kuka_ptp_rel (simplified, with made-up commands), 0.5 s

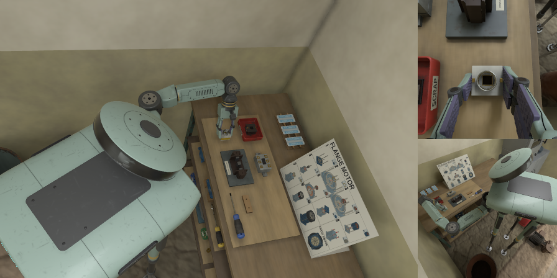R joints -62 89 82 92 64 98 88, 696 68 47, -22 -38 -90, -86 51 0, 47. Torso joints 598. Base. Camera -134 -335 1341, 48 27 -83, 71 -67 19

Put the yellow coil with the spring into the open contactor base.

PTP_REL {A1 1.85, A2 3.92, A3 -4.54, A4 5.93, A5 -5.26, A6 -0.27, A7 -9.59}
GRIP(39.2)
